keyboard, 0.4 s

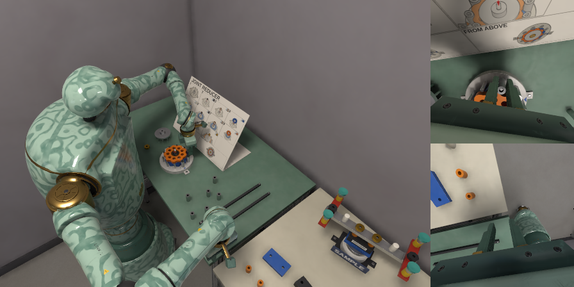R 6 887 366, 0 100 0, -81 0 -58, 30. L -127 954 899, 0 100 0, 32 0 -95, 17. Base. Camera 1002, 0 71 71, 100 0 0

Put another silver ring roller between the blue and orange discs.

L> f1 z16
